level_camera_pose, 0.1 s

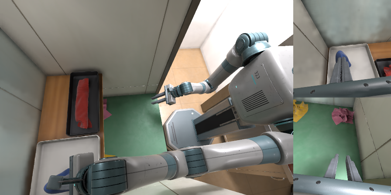R 158 939 390, -66 75 -4, -5 0 100, 26. L -210 552 -66, -66 74 -13, -19 0 98, 2. Base. Camera 1850, 11 91 40, 99 -12 0
R539735348434575496495500600026 L447638234434574487481500598002 B500500500

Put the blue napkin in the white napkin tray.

L447641234
